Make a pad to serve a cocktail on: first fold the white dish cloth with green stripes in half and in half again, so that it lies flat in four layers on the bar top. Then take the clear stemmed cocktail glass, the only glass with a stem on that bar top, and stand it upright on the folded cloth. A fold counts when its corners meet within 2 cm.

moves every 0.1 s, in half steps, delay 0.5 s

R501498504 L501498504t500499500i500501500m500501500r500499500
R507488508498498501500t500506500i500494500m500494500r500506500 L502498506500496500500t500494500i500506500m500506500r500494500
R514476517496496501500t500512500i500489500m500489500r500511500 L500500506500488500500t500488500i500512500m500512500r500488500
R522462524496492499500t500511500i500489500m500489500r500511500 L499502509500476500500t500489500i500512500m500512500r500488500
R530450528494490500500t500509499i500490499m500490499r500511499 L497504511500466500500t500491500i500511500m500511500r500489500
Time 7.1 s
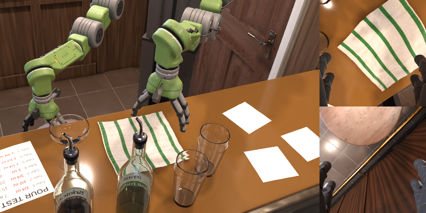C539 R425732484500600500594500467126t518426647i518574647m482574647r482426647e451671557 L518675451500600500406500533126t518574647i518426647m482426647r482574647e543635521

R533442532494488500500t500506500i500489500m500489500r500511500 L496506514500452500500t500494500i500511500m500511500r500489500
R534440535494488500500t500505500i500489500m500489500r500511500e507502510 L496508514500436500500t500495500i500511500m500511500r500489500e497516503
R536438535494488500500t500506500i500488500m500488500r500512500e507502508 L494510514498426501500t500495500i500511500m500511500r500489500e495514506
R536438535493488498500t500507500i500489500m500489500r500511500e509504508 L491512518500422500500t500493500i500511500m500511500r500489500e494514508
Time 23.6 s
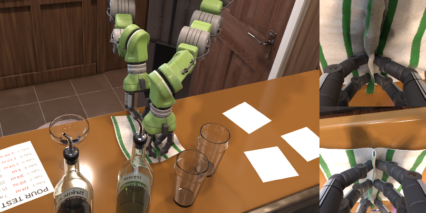C539 R505702479516591461593499536000t518496647i518511648m482508648r482492648e484684569 L517704446500600500593500536000t518505647i518490647m482491647r482506647e542651519

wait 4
R499502503t500533476i500454466m500454463r500546463
Rt501535474i500451462m500456461r500546460
Rt501536473i500451461m500455460r500546459
hold
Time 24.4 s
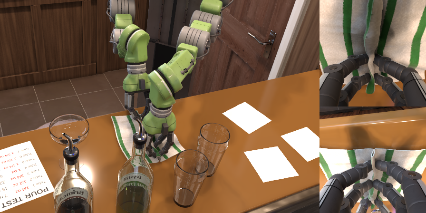C539 R505702479516590461593499536000t518496647i518511647m482506648r482493648e484684569 L517704446500600500593500536000t518505647i518490647m482491647r482506647e542651519

hold
Rr500547459
hold
hold
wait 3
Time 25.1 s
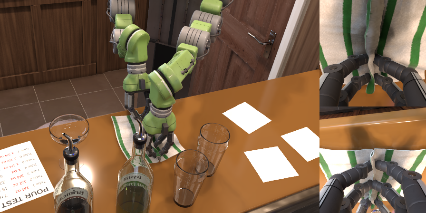C539 R504702479516591461593499536000t518497647i518510647m482504646r482495647e484684569 L517704446500600500593500536000t518505647i518490647m482491647r482506647e543651519

hold
R501488502 L501492504
R501472502 L502476506
R501452502t501531478i500456469m500460468r500542467 L501456504
R501440504501502502500t501526484i500463477m500466477r500535476 L501442504
R502432506t501520489i500471485m500474485r500527484 L502432506
R502430506t500521488i500469483m500473483r500529482 L502430506
R499432504t500524485i500465479m500468478r500533478 L500432506
R499440503t500523486i500466480m500469479r500533479 L499438504
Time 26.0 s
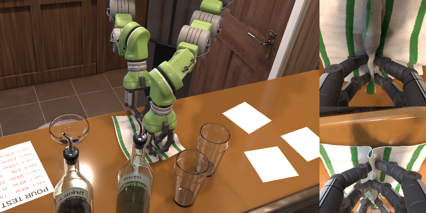C539 R505697479516591461593499536000t518497647i518510647m482504646r482495647e484681568 L517699446500600500593500536000t518505647i518490647m482491647r482506647e543648518

R499452503t500519490i500472486m500474485r500527485 L499450504e497468490
R499462503 L499462504
R499478503t500521488i500470484m500472483r500529482 L499478504
Rt500519489i500472485m500475485r500527484
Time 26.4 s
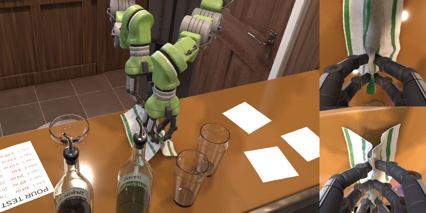C539 R505682479515591461594500535000t518496647i518510647m482504647r482495647e486672564 L518685446500600500593500536000t518505647i518490647m482491647r482506647e542638518

hold
hold
hold
L500498506
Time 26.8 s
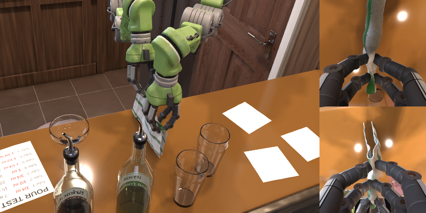C539 R505674479515591461594500535000t518496647i518510647m482504647r482494648e486666563 L518677445500600500593500536000t518505647i518490647m482491647r482506647e542632517

R500498506 L500496508
R500498508
R500498506
hold
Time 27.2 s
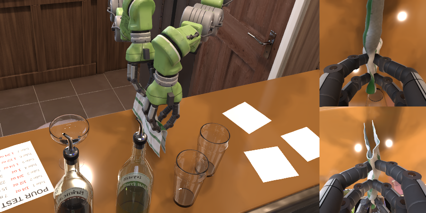C539 R505674479515591461594500535000t518496647i518510647m482504647r482494648e486666563 L518677445500600500593500536000t518505647i518490647m482491647r482506647e542632517

hold
hold
hold
L500498506
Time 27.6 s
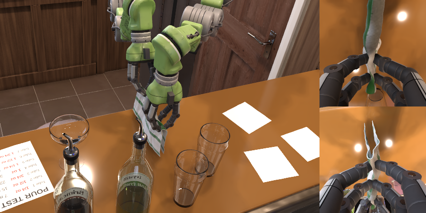C539 R505674479515591461594500535000t518496647i518510647m482504647r482494648e486667563 L518676446500600500593500536000t518505647i518490647m482491647r482506647e542632517

hold
hold
hold
R509508508498500501500 L511508509499500504500
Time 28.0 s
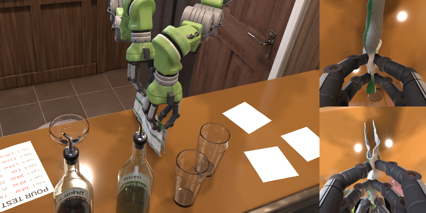C539 R505674479515591461594500535000t518496647i518510647m482504647r482494648e486666563 L518676446500600500593500536000t518505647i518490647m482491647r482506647e542632517

R523516512497498503500 L523516514496500508500
R532524515497498505500 L533524519495498510500
R537528518496500508500 L538528522496498514500
R537534518496500508500 L539532519496500514500
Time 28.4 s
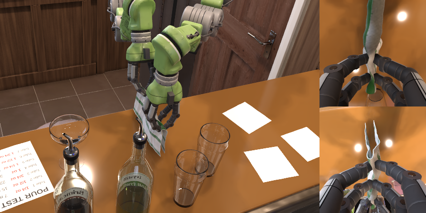C539 R505674479515591461594500535000t518496647i518510647m482504647r482494648e486666563 L518676446500600500593500536000t518505647i518490647m482491647r482506647e542632517

R536534516496500508500 L539534517494500514500
R534534516498500507500 L535534518494500514500
R535532518497500505500 L535534518496500514500
R535534518498500507500 L535532518494500514500
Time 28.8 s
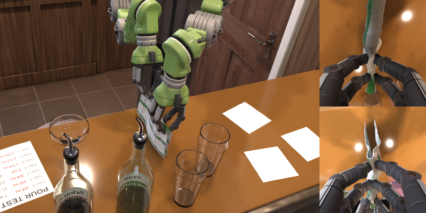C539 R511680482512591459593504536000t518496647i518510647m482504647r482494648e490671566 L524682448492600497593508536000t518505647i518490647m482491647r482506647e548643521

R537532518496500508500 L538532520495500516500
R537530518496500508500 L539532519495500516500
R539530519496500508500 L539530519495500516500
R539526519496500508500 L539528519494500514500
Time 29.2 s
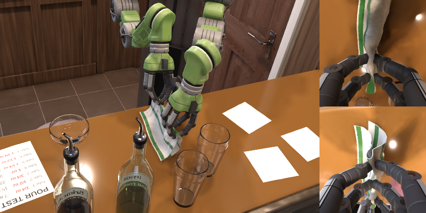C539 R519687485507590457593509536000t518496647i518510647m482504647r482494648e494677570 L532689451481598493591520536000t518505647i518490647m482491647r482506647e556656527

R539526519498500507500 L539526519494500514500
R534522516497500505500 L535522518495500512500
R527516513 L528516514497500509500
R514506510499500503500 L513506508
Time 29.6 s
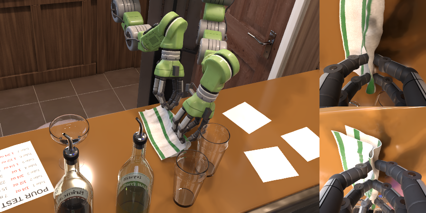C539 R528694488502589455592516535000t518496647i518510647m482504647r482494648e499681574 L540696455469595488588533535000t518505647i518490647m482491647r482506647e564668533

L504502505
hold
hold
hold
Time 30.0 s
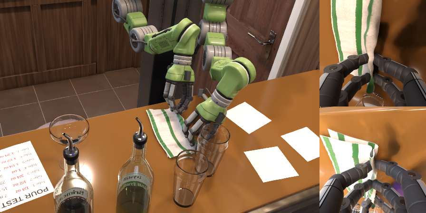C539 R536699491498589454591520535000t518496647i518510647m482504647r482494648e503683577 L548701458461591485584542533000t518504647i518490647m482491647r482506647e570676538

hold
L499496503
L498496501
hold
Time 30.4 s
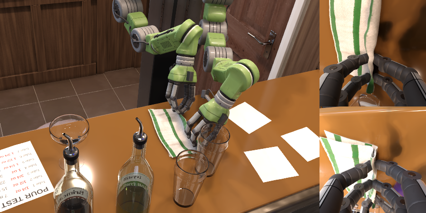C539 R536700491497588453591521535000t518496647i518510647m482504647r482494648e504683578 L548702458460591485584542533000t518504647i518490647m482491647r482506647e570676538

L499498503
R499500503
hold
R501498504499500498500t500515492i500477488m500480488r500522487 L501498504501500497500t500470479i500544467m500543466r500458466
R501496504501500496500t500494498i500498496m500502497r500500496 L502496506502500493500t500491492i500522487m500521486r500481486
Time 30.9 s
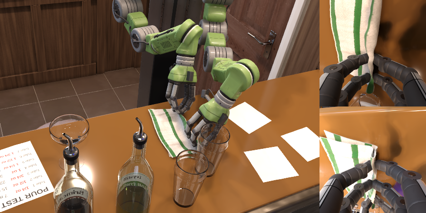C539 R536699491497588453591521535000t518496647i518510647m482504647r482494648e504683578 L548701458461591485584542533000t518504647i518490647m482491647r482506647e570676538

R502498506503500495500t500471500i500522500m500527500r500474500 L502496506503500491500t500518500i500490499m500488498r500514499
R504498505503500495500t501469500i500531500m500536500r500465500 L502496506503500491500t500528500i500477500m500476499r500527500
R504498505503500495500t500470500i500531501 L504496505503500489500t500530501i500471501m500472501r500531501
R504496505503500495500t500485499i500517500 L504496505505500488500t500516500i500481501m500481501r500520501
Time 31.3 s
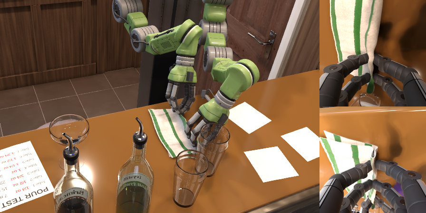C539 R536700491498588453591521535000t518496647i518510647m482504647r482494648e504684578 L549702458461591485585542533000t518505647i518490647m482491647r482506647e570675538

R504496505500500494500 L504496505505500488500t500504500i500493500m500493500r500507500
R506496505502500493500t500499500i500501500 L506496505504500486500t500498500
R506496506502500493500 L506496505506500486500m500501500r500499500
R506496506502500493500 L506496506506500486500i500501500
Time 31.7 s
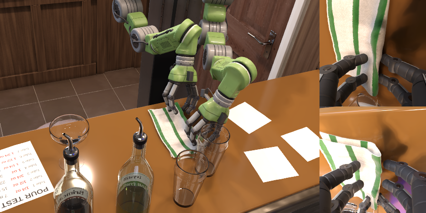C539 R537700491501589455592517535054t518465647i518535647m482534647r482466648e503683577 L550701458468594487587534534040t518530647i518473646m482473646r482527647e569673537

R506498506502500493500 L506494506506500486500
R506494506502500493500 L506494506506500486500
R504490505502500493500 L504488505504500486500
R502480506503500495500 L502480506503500489500
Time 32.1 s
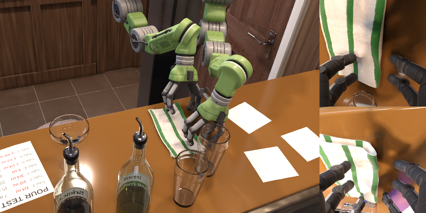C539 R539699492505590456593512535066t518459647i518541647m482541647r482459647e503683577 L551701459477597491590524536051t518534646i518466646m482466646r482534646e567669536

R502468506503498495500e502492493 L501468504503500489500e492454494
R501456504502498493500e501496489 L501456504505500488500e489438491
R501452502502500493500 L499450504505500488500
R499456503503500495500 L497454505505500488500
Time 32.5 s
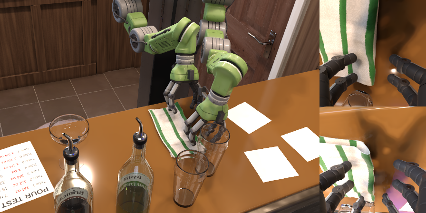C539 R541698493510590458593506536066t518459647i518541647m482541647r482459647e503683576 L553700460488599495592513536050t518533646i518467646m482467646r482534646e565664535

R487464511503500497500 L495468504501506491500
R465476523 L489484505499516498500
R446484536 L484496509498524501500
R431484547 L481500512496530501500
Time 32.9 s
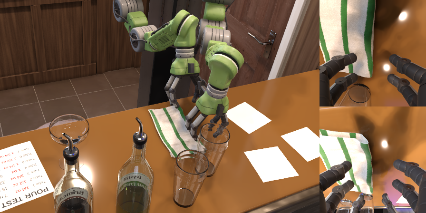C539 R541690493514590459593502536066t518459647i518541647m482541647r482459647e503680573 L554692460496600498593504537050t518533646i518467646m482467646r482534646e563653534

R418482553 L481500512496534501500
R414480554 L480500510496534501500
R414480554 L480500510496534501500
R416482553 L480502510496534501500
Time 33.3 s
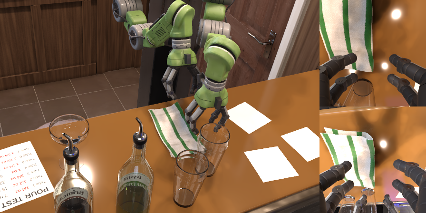C539 R535684497516590460593500536066t518459647i518541647m482541647r482459647e500679574 L552688460499600499596501527050t518533646i518467646m482467646r482534646e561649534

R418484553 L480502508494534502500
R420484552 L480502510495534504500
R429484547 L480500510497534503500
R440486537 L482502510496532501500
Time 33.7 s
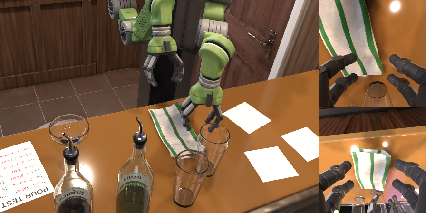C539 R517680508516590460593500536066t518459647i518541647m482541647r482459647e490679584 L548688462498600497600502501050t518533646i518467646m482467646r482534646e560650537

R462492525 L480500510496532501500
R483498512 L482502510496534501500
L482504508496534501500
L482502508496534501500
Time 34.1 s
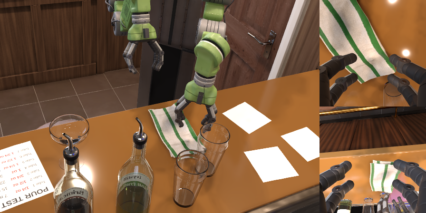C539 R501677518516590460593500536066t518459647i518541647m482541647r482459647e481676596 L544689463495600495597504475050t518533646i518467646m482467646r482534646e559652539

L482500510497534503500e497512503
L482500510497534503500e496518501
L480500510494534502500
L480500510494534502500
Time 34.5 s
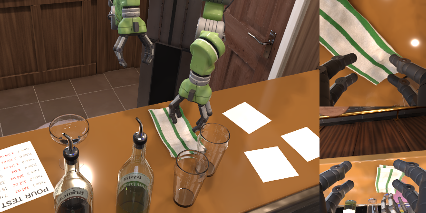C539 R496676521516590460593500536066t518459647i518541647m482541647r482459647e479674599 L539690465492599493587504452050t518533646i518467646m482467646r482534646e558652541

L480502510496532501500
L482502510496532501500
L482500508496534501500
L482500508497534503500
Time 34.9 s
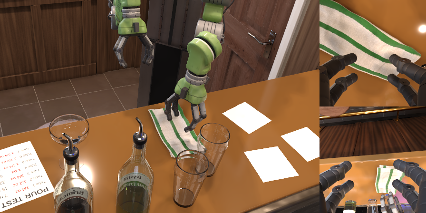C539 R496676521516591461593500536066t518459647i518541647m482541647r482459647e479674599 L535690466489599493572503431050t518533646i518467646m482467646r482534646e557655542

L484502509497528503500e495508497
Re499498498 L488502508496522501500e495512497
L492500507498516501500e497506497
hold
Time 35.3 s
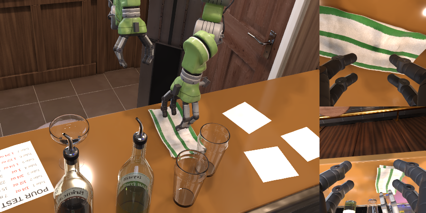C539 R496676521516591461593500536066t518459647i518541647m482541647r482459647e479674599 L531691468486599493552501415050t518533646i518467646m482467646r482534646e557655543

L499498503
hold
hold
L506512505503502495500t500497500i500504500m500504500r500496500
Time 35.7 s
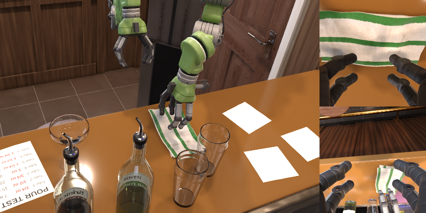C539 R496676521516591461593500536066t518459647i518541647m482541647r482459647e479674599 L528691469484598494536500407050t518533646i518467646m482467646r482534646e556656543

L513526507503504489500t500487497i500519496m500519496r500481496
L514530506502506487500t500496499i500505499m500505499r500495499
L515528508504506486500t500502501i500497501m500497501r500502501
L515526508505504488500t500506502
L513524507505504488500
